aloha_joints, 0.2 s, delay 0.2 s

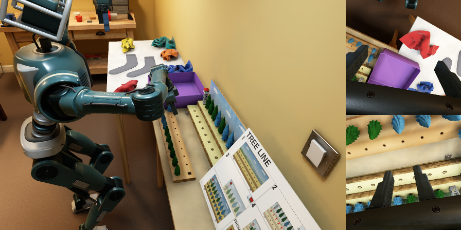R joints 106 46 -107 113 -102 77 -99, 482 -190 121, 32 -7 -94, 21 98 0, 33. L joints 154 31 -99 99 149 -105 72, 269 104 445, 0 0 -100, 0 100 0, 110. Torso joints 332. Base. Camera 86 -974 758, 35 71 -61, 90 -42 3
[2.696, 0.540, -1.726, 1.724, 2.601, -1.840, 1.259, 1.00, 1.842, 0.795, -1.869, 1.977, -1.774, 1.341, -1.720, 0.30, 0.332, 0.000, 0.000, 0.000]

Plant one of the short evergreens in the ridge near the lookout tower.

[2.696, 0.541, -1.726, 1.725, 2.600, -1.840, 1.259, 1.00, 1.784, 0.952, -1.928, 2.156, -1.891, 1.307, -1.671, 0.30, 0.332, 0.000, 0.000, 0.000]
